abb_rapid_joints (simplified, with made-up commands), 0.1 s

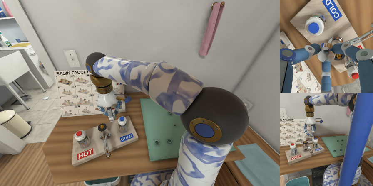R joints 29 8 72 93 -8 84 -84, 366 224 178, 1 -1 -100, -62 79 -1, 27, tips 0 -21 146, 18 10 146, -19 11 147. Torso joints 374. Base. Camera 25 139 571, 77 -11 -62, -14 -99 0
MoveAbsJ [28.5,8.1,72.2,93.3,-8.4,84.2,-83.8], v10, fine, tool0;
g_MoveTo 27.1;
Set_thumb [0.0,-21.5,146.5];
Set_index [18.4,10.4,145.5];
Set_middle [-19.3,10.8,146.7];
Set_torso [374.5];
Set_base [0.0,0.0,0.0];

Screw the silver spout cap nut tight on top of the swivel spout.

MoveAbsJ [17.1,14.7,71.6,89.8,-13.7,84.9,-77.2], v500, fine, tool0;
g_MoveTo 12.6;
Set_thumb [0.0,-8.6,141.2];
Set_index [3.7,1.7,137.9];
Set_middle [-2.2,-0.6,137.6];
Set_base [-0.2,0.1,0.0];
